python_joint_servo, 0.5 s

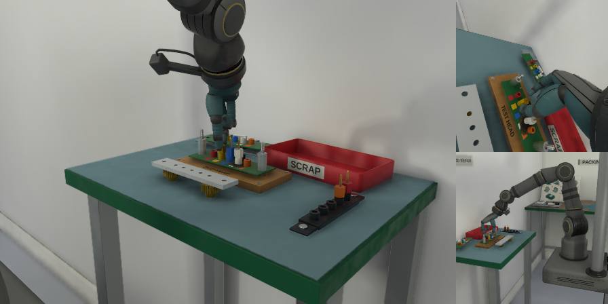R joints 48 11 58 113 10 27 -31, 492 100 51, -1 0 -100, 87 50 0, 13, tips 13 22 105, 13 58 105, 6 37 62. Torso joints 386. Base. Camera 39 -319 206, 72 64 -27, 67 -74 0
arm.servo_j([0.834, 0.192, 1.006, 1.978, 0.182, 0.472, -0.545])
arm.gripper.move(0.013)
arm.move_thumb(0.013, 0.022, 0.105)
arm.move_index(0.013, 0.058, 0.105)
arm.move_middle(0.006, 0.037, 0.062)
torso.move(0.386)
base.move(0.000, 0.000, 0.000)

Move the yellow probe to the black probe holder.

arm.servo_j([0.823, 0.206, 0.998, 1.991, 0.171, 0.447, -0.542])
arm.gripper.move(0.010)
arm.move_thumb(0.013, 0.025, 0.105)
arm.move_index(0.013, 0.056, 0.105)
